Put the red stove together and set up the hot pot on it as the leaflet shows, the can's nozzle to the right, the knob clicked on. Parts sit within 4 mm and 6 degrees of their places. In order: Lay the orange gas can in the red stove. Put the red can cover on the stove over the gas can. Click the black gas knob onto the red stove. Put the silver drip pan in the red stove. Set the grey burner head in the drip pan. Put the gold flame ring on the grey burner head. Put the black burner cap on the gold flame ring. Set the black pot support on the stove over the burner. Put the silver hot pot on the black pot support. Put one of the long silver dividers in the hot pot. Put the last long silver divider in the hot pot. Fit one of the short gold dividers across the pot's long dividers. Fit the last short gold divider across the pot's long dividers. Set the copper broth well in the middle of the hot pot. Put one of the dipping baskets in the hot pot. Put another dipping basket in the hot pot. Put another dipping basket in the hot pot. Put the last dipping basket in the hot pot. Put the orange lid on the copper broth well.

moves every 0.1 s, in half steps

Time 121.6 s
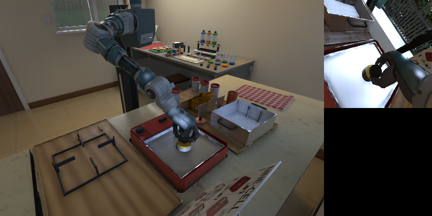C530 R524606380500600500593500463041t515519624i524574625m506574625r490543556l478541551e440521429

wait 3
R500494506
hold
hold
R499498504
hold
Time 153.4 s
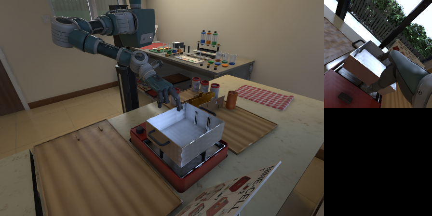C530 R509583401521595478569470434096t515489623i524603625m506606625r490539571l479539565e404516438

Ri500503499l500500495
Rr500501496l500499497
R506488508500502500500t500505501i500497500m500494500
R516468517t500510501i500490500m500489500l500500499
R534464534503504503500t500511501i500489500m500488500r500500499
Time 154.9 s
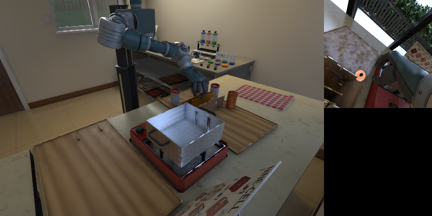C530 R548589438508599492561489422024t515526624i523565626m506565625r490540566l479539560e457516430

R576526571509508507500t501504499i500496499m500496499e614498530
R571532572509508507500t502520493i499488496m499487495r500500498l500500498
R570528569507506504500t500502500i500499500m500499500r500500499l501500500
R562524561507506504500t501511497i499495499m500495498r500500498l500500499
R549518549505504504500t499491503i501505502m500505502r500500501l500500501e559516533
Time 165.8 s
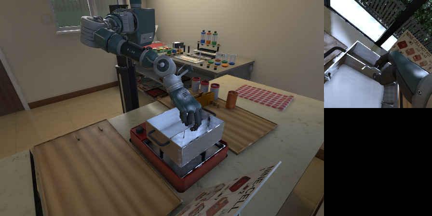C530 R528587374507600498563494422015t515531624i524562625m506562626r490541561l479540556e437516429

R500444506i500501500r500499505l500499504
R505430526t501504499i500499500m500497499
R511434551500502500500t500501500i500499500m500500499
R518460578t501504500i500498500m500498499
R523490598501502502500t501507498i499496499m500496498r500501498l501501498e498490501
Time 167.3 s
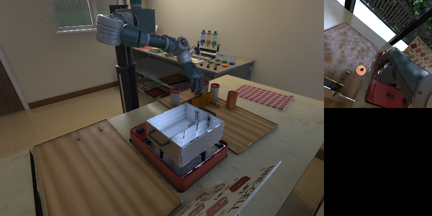C530 R542584439502600499558497419014t515532625i524561626m506561625r490540566l479539560e452515429

R522528606501502502500e577514513
R523528604501504502500e582520519
R524530602e581522523
R521534595502502501500e577526528
R515536575
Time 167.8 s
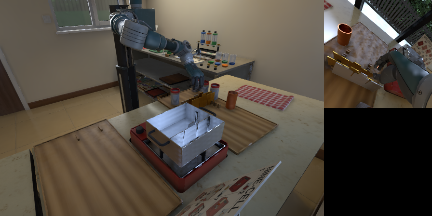C530 R549593466501600500556499417014t515532625i524561626m506561625r490540566l479539560e474520435

R509532550
R504518524
R500506508
hold
hold
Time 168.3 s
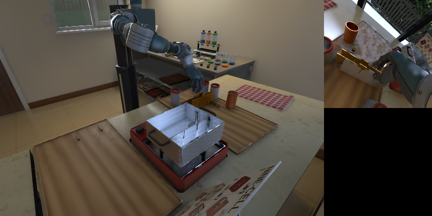C530 R550597472501600500556500417014t515532625i524561626m506561625r490540566l479539560e479524437

hold
hold
R500512500
R498526499
R498530499499500502500
R499526502
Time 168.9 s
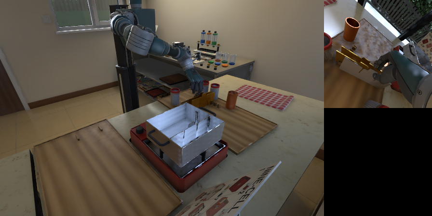C530 R550602472500600500556500417014t515532625i524561626m506561625r490540566l479539560e479526438

R499518502
R499512504
R496506507
R492502512
R489498518e504496501
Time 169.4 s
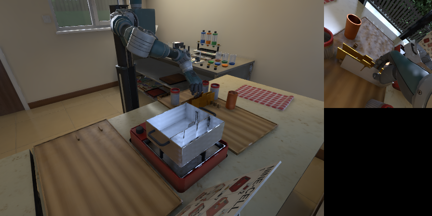C530 R549605473500600500556500417014t515532625i524561626m506561625r490540566l479539560e480528438

R488498522
R488502520
R492506514
R495504509
R496502505
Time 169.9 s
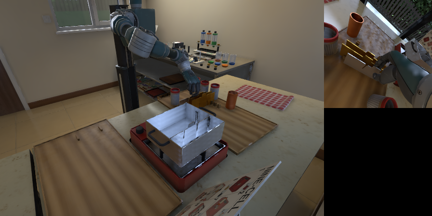C530 R547606476500600500556500417014t515532625i524561626m506561625r490540566l479539560e481529439

hold
hold
Rt500504500i500496500m500497500
Rt500507500i500494500m500495500
Ri500494500m500495500
Rt500506500i500494500m500495500
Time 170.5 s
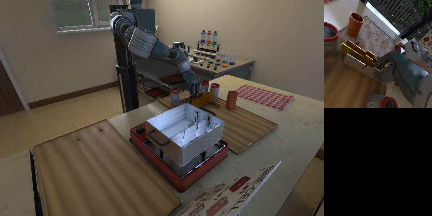C530 R546606476500600500556500417004t515538625i524556626m506557626r490540566l479539560e481529439

Rt500506500i500494500m500495500
Rm500495500
Rt501512495i498493497m500495497r500500499l500500499
Rt504533482i495484491m499487491r500500497l500500498
Rt508548465i493476485m498479484l501500497
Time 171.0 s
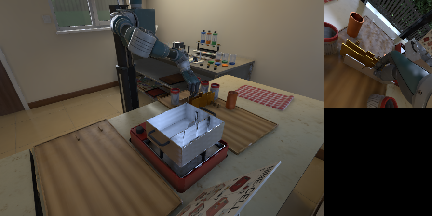C530 R546606476500600500556500417000t515540625i524553626m507553625r490540566l479539559e481529439

Rt509550461i492473483m497476483r500500497
R501494504t509549463r500500497l501501497
R499478504t510548464r500500497
R499460502r500500497l500500498
R499446502i492473484r500500497l500500498
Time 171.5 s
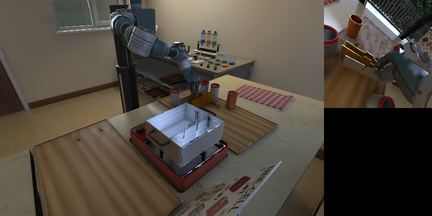C530 R546602476500600500556500417000t514543624i524553625m506554625r490540561l479540555e480527438

R501440502e494466492
R501444502r500501497l500501498e497466495
R499456502e493476494
R499476504500500500500e497486497
R499490502r499501499l500501499
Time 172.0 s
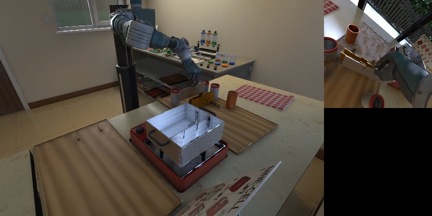C530 R546590476500600500556500417000t514543624i524553625m506554625r491541557l479540552e479520437

hold
hold
Rr500501499l500501499
hold
hold
hold
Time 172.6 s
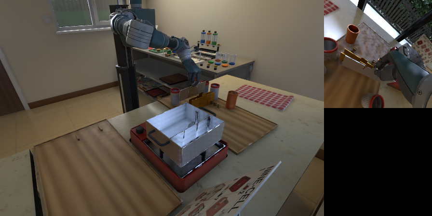C530 R546590476500600500556500417000t514543624i524553625m506554625r490542556l478542551e479520437

R498470499
R497438495
R493414479
R486406461498500499500e450448480
R478414436e428452476
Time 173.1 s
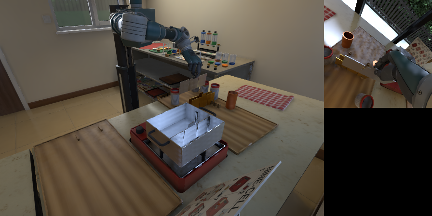C530 R545575471500600500556500417000t514543624i524553625m506554625r490542556l478542551e473512434

R473430420499500498500e408464474
R468450406499500498500
R465462401497500497500
R464474399
R464484397496500499500e408504495
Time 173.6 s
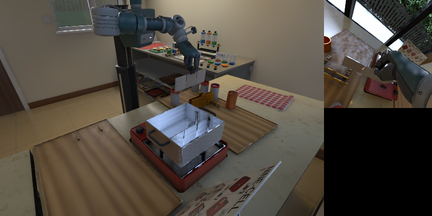C530 R536562446502600498556497417000t514543624i524553625m506554625r490542556l478542551e447508429

R465490395496500499500e413502501
R464492397497500497500e420506505
R464492397497500497500
R464492397497500497500
R462496396497500497500
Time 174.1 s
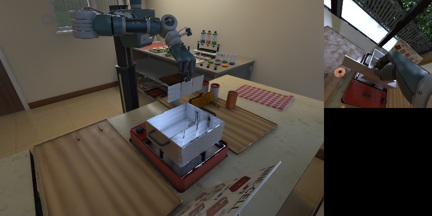C530 R527560417504600496556494418000t514543624i524553625m506554625r490542556l478542551e428510430

R462498396495500496500
R464500397
R467504404496500499500e478500506
R473512424
R481516449497500497500
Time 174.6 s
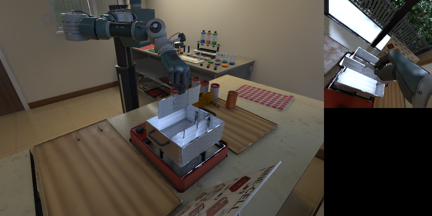C530 R518562390506600493556491418000t514543624i524553625m506554625r490542556l478542551e420511432

R489512478
R495502496498500499500t511548464i492472484m498475483r500501500
hold
R501496504
hold
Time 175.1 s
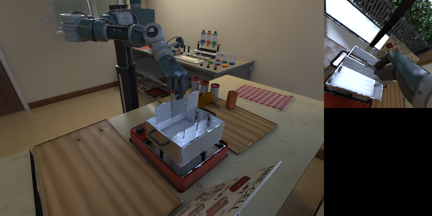C530 R517564387507599492556490418000t514543624i524553626m506554625r490543556l478542551e419512432

hold
R501496504
hold
hold
hold
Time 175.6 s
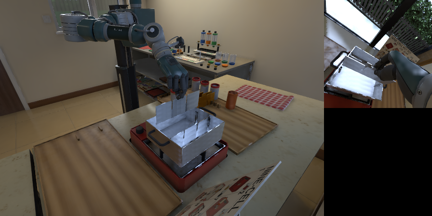C530 R517564387507599492556490418000t514543624i524553626m506554625r490543556l478542551e419512432

R499498502501498498500
R499500502
R499502502502498499500
R499504504502498499500
R499512504
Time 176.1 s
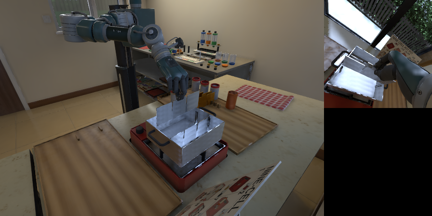C530 R518565387508599494558490419000t514543624i524553626m506554625r490543556l478542551e419512432

R499518504
R499522504i492471482
R499522504
R499522504
R499518504
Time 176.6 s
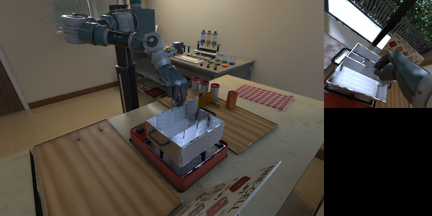C530 R517572387508599494558490419000t514543624i524552625m506554625r490543556l478542551e419513432

R499510504
hold
hold
hold
R499514502
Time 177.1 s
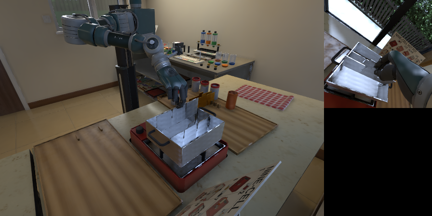C530 R518573387508599494558490419000t514543624i524552625m506554625r490543556l478542551e419514432

R499534502
R499546502
R499546502
R499542502
R501534504t508539476i494478488m499481489
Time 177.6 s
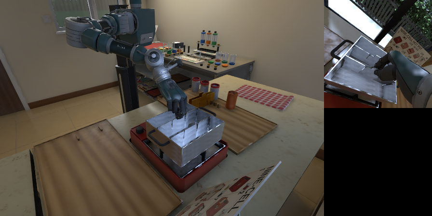C530 R518585386508599494558490419000t514543624i524552625m506554625r490543556l478542551e422516431

R501518504t503515495i498492497m500493497
Rt500499500i500501500m500501500
R498498501t500499500m500501500
Rt500499499i500502499m500502499
Rt500499499i500502499m500502499
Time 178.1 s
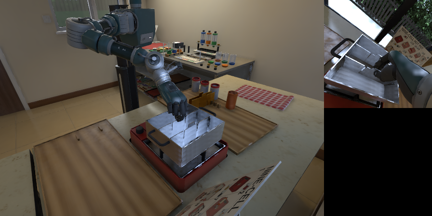C530 R518587386508599494558490419001t514540624i524555625m506556625r490543556l478542551e422517431

Rt500494499i500506500m500506500r500499501l500499501
Rt501490500i500508501m500508501r500500503l500500503
Rt501492501i500506501m500506501r500499504l500499504
Rt501496501i500502500m500501501r500497504l501498506
R501494504m500499500r500498506
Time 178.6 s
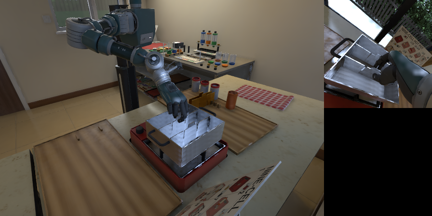C530 R518587386508599494558490419016t515531624i524562626m506563626r490541561l478540556e422517431

R501472504t500501500l500499502
R501448504m500499500l500500502
R509432519r500500502
R520434541501500502500
R536460566505500504500
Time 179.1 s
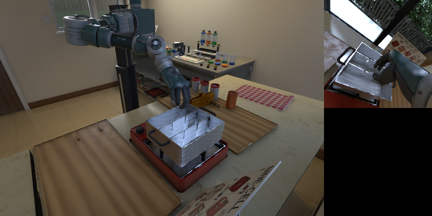C530 R521573392508600495558491419015t515532624i524561625m506562626r490540565l478540559e421515432

R547492586507500506500r500500501l501499501
R551512593507500506500
R551516593507500506500
R549520593507500506500
R548524594505502505500
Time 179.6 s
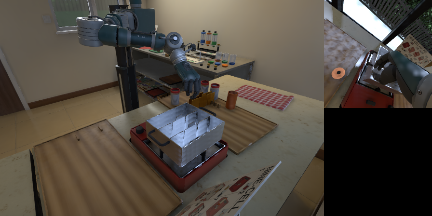C530 R534577416502600501558500418015t515532624i524561625m506562626r490540566l479539560e434516429

R549524593505502505500
R549524593507500506500e582480498
R550526591507500506500e584478503
R550524591507500506500e585498509
R547528592507500506500e580512512
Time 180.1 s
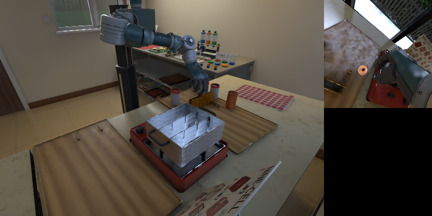C530 R547585441496600507557508418015t515532624i524561625m506562626r490540566l479539560e456515430

R548524590507502506500e583510517
R548528590507502506500
R548530590505500505500
R546532590505500505500
R541534584505500504500e571522534
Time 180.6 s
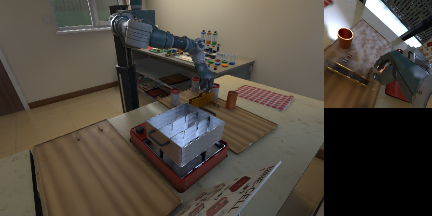C530 R560593464491599512556515418015t515532624i524561625m506562626r490540566l479539560e478519436

R530536564505500504500
R517532542
R506520522
hold
hold
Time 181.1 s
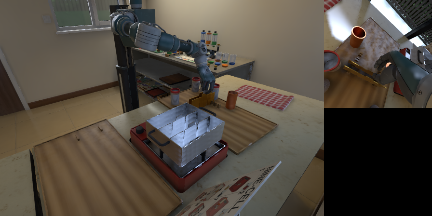C530 R563598472490599514555517418015t515532624i524561625m506562626r490540566l479539560e487523441

hold
hold
hold
R499522502
R499542504499500498500t500503500i500497500m500497500
R495538509t500504499i499497499m500497499
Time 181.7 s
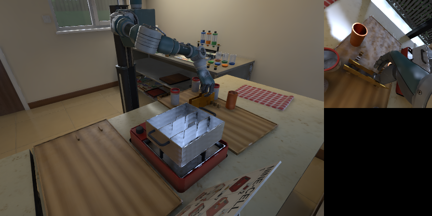C530 R563604472490599513555517418012t515533624i524560626m506560626r490540566l479539560e487526442

R493520510t501516495i498492497m500492496r500500498l500501498
R495508509t500502500i500499500m500499500r499500500l500501500
Rt501510497i499495499m500495498r500500498l500500499
Rt502515494i499492497m499492497r500500497l500500497
Rt503524489i498487495m499487494l501500497
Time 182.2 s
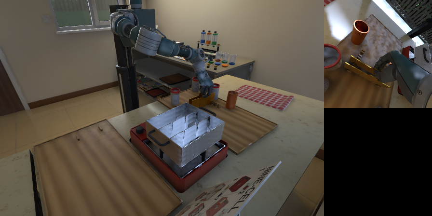C530 R562606473491599513555516418000t516542622i523555624m506555624r490540564l479539557e487528442

Rt506536477i497480490m499481489r500500497
Rt507541470i496477488m499479486r500500497l501501498
Rt508542469i496476487m499478486l500500498
Rm499477486r500500497l500500498
Rt508541470r500501497l500500498
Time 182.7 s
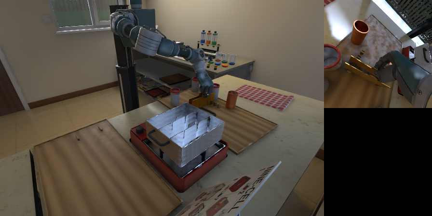C530 R562606473491599513556516418000t516543622i522554624m506554624r490540560l479540554e487528442

Rl500501498
hold
Rt507542469r500501498l500501498
hold
R499494504
R499480504r499501499l500501499
R499460504e497476495
